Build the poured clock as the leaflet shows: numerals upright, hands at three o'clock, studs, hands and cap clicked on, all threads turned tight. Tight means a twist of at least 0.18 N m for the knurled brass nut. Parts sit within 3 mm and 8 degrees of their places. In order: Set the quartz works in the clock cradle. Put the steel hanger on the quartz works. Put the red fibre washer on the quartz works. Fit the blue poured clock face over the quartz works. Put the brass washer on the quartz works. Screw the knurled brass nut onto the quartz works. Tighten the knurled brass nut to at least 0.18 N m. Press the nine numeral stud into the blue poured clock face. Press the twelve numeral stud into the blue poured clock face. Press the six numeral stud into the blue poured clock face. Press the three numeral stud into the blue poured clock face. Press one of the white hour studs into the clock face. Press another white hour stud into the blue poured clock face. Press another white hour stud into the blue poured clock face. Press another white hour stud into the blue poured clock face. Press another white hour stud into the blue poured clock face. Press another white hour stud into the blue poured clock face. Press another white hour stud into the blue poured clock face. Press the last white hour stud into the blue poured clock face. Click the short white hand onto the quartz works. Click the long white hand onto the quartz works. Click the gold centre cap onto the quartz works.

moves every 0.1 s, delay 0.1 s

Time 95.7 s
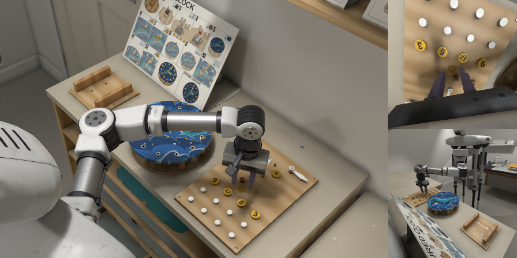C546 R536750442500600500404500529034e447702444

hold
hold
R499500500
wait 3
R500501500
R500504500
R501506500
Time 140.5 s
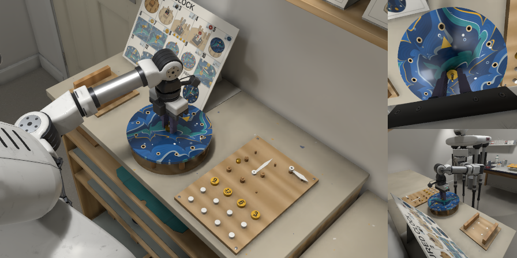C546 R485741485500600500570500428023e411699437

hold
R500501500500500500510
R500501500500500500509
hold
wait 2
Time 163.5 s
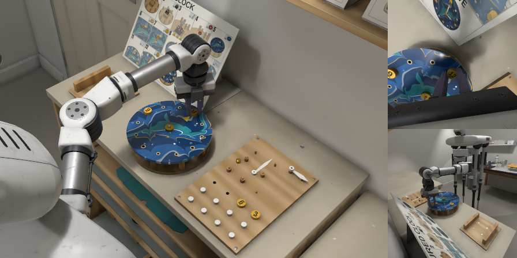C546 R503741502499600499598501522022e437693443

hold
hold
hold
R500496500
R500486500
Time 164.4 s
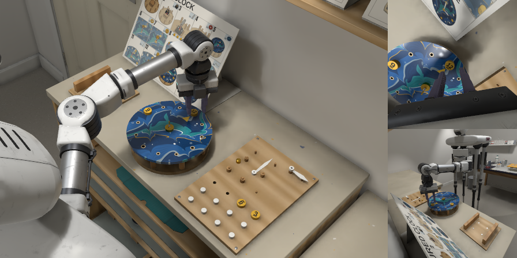C546 R506736494499600499598501522033e434690442

R526507443500500500500e494504500
R526507442
R526509443
R526511443500500499500
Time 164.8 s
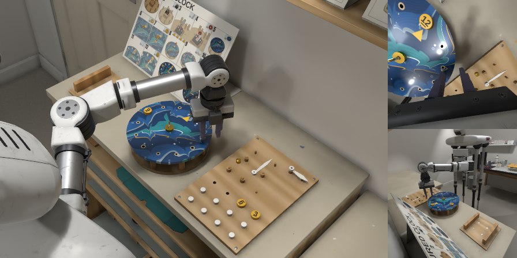C546 R517739470499600500598501522033e433691442

R526513443
R525514444
R524514445
R523514448
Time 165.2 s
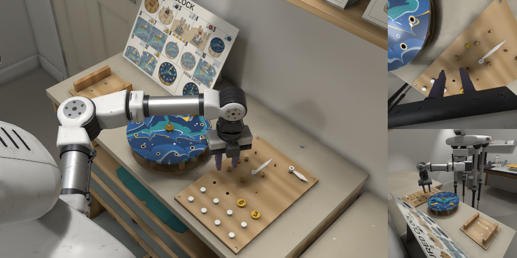C546 R528745446499600501598500522033e439691443

R519512457
R513508471
R507504484
R503502494
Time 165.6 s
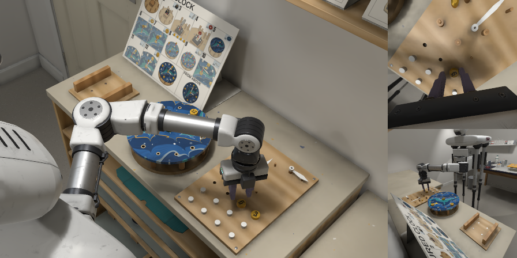C546 R535749430499600500598500522033e446692443

hold
R500500500
hold
R500503500
R500510500
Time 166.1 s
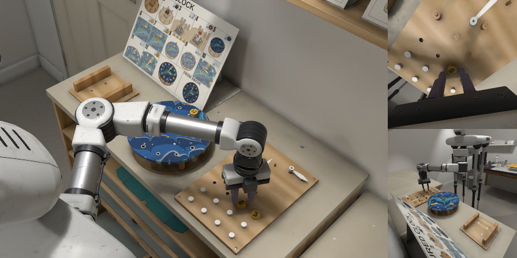C546 R535750429500600500598500522033e446693443

R500513500
R500511500
R500507500500500500478
hold
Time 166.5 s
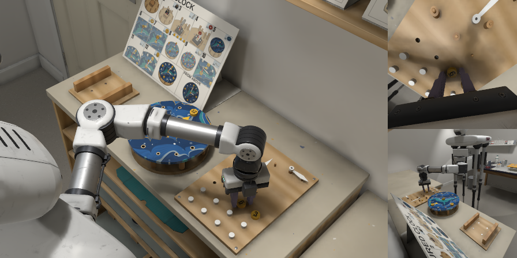C546 R535754429499600500598501522033e446695443

hold
hold
hold
hold
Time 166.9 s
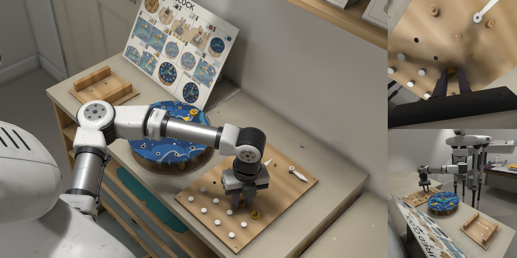C546 R535755429499600500598501522022e446695443

R500495500
R500486500
R490480505
R474481515500498500500
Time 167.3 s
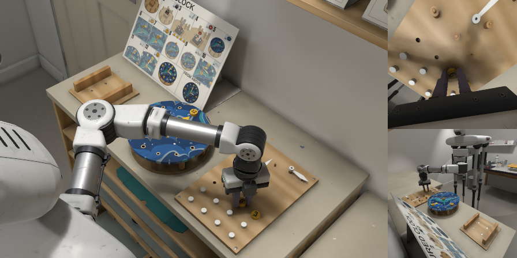C546 R535751429500600500598500522022e445692443

R459483524499496500500
R452482527499495500500
R450481529500495501500
R449481529500495501500
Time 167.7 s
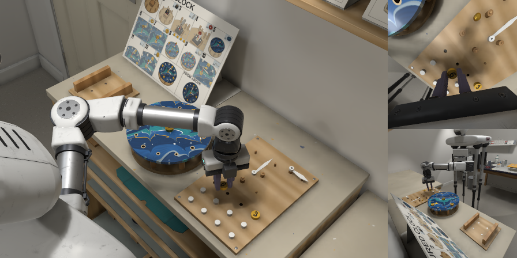C546 R517743439500600499596500527022e425689440

R448484530500495501500
R447488530500495501500
R447492530500495500500
R447496530500495500500
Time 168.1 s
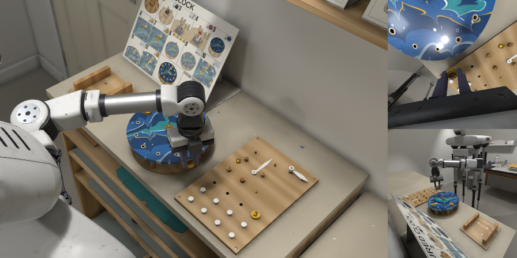C546 R495737452499600499594501534022e405689433

R448499530500495501500
R450500529500495501500
R459500523500495500500
R472500515500496500500
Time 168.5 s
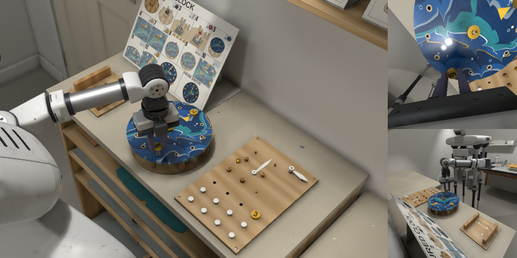C546 R473736464500600499591501541022e392691426

R485500509500497501500
hold
R499500501
hold
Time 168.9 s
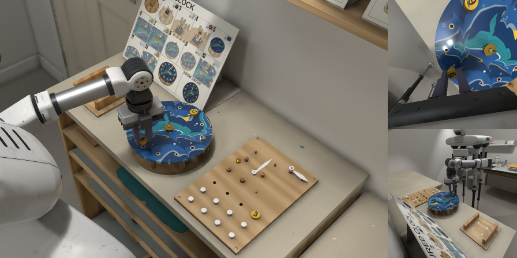C546 R468736468499600499590501544022e391691424

hold
R500506500
R500511500501500499500
R500512500
R499510500
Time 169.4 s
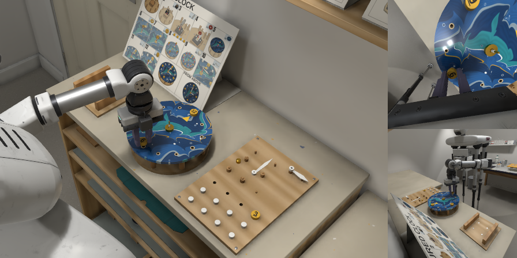C546 R468739468500600499590500544022e390693424

R500510500
R500511500
R500509500
hold
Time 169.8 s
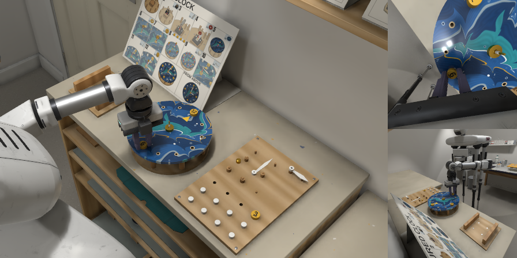C546 R467741468500600500590500544022e389694424

R500503500
R500498500
hold
R500497500
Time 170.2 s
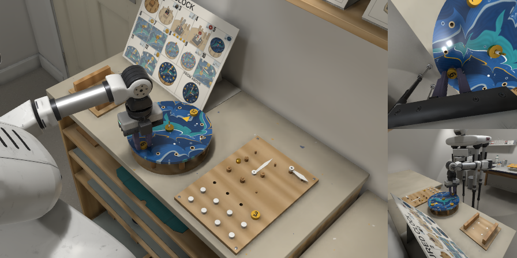C546 R467741468500600500590500544022e389693424

R500498500
hold
hold
R500500500500500501500
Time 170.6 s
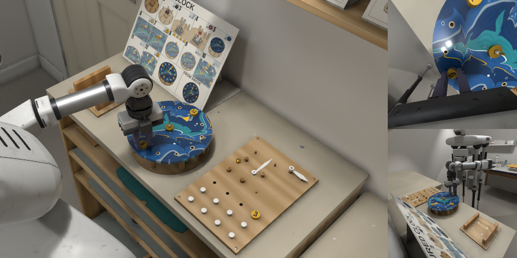C546 R468741468500600499590500544022e390693424

R500500500500500501511
hold
hold
hold
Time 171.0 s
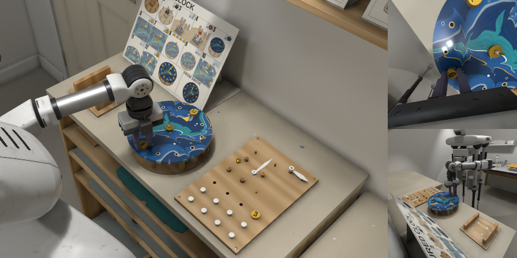C546 R467741468499600500590501544033e390693424

R500499500
R500491500
R503483498
R517488489
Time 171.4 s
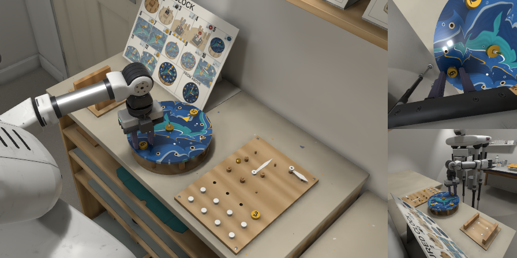C546 R468737468499600500590501544033e390691424

R534498478
R546504472
R550505469
R551506468
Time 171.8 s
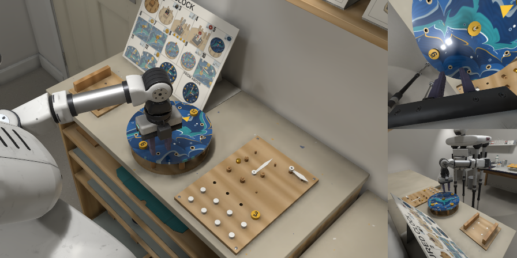C546 R488738455499600500590501544033e401689431

R551507468
R551509468
R551510468e543504517
R551511468
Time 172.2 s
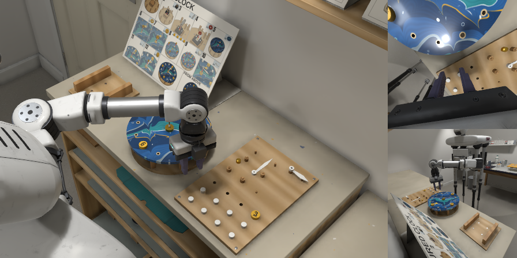C546 R507741443498600500590501544033e418688438

R551512469499500499500
R551511469
R549511469500500499500
R547511470
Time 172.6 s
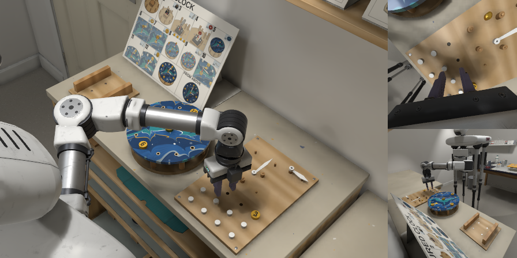C546 R529746430499600500590501545033e440689442

R543510473
R532507480
R520505488
R509502494
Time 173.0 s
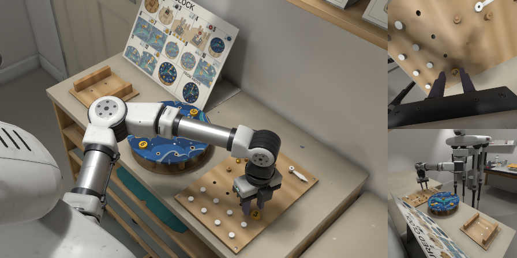C546 R543750421499600500589501545033e456690442

R503500498
hold
hold
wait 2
R500507500
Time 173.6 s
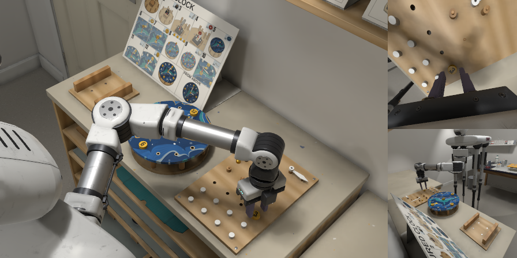C546 R544750420500600500590500544033e456690442

R500513501
R500513501
R500509500500500500478
R500505499
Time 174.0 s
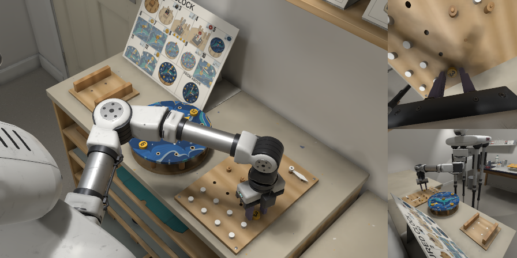C546 R544754420499600500590501545033e457693442

hold
hold
hold
hold
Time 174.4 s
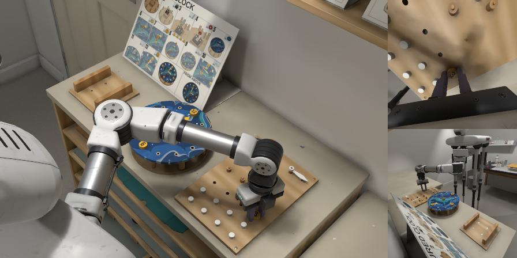C546 R544755420500600500590500544022e457693442

R500498500
R500490500
R498482503
R487482516500503500500
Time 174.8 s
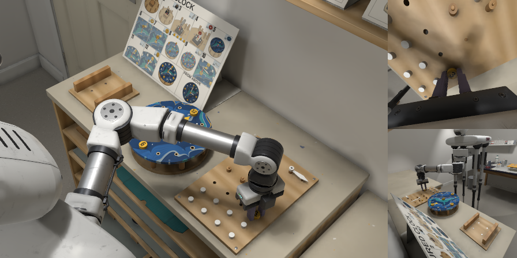C546 R544752420500600500590500544022e456691442

R474486529500505501500
R466487539500507500500
R462486542500508500500
R461486543500509500500
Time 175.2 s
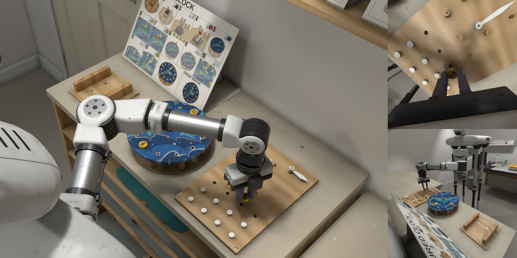C546 R532746433500600500593500537022e440690442

R461486544500509501500
R461487545500509501500
R462488544500509500500
R463491541501509500500
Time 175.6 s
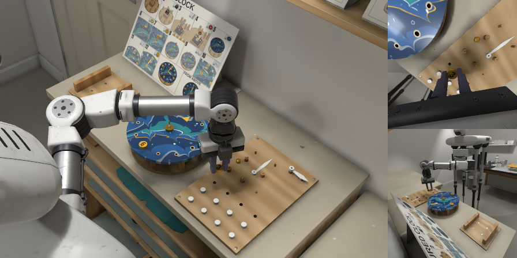C546 R516740452500600499597501524022e425689440

R466493538501508500500
R475496528500507501500
R485498517500506501500
R494500508
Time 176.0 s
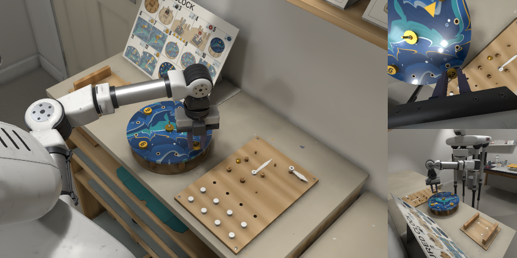C546 R503737466499600499599501513022e419690439

R498500503500501500500
hold
hold
R500504499501500500500
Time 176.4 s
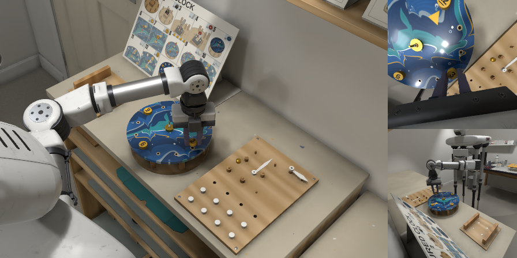C546 R502737467499600499599501511022e418690439

R499508498
R499509499
R500509500
R501510500
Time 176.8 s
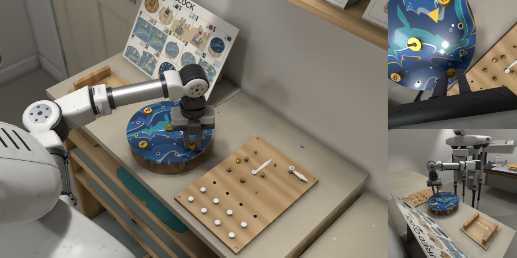C546 R502740467499600500599501511022e417692439

R500511499
R500509499
R500508499
R500503499
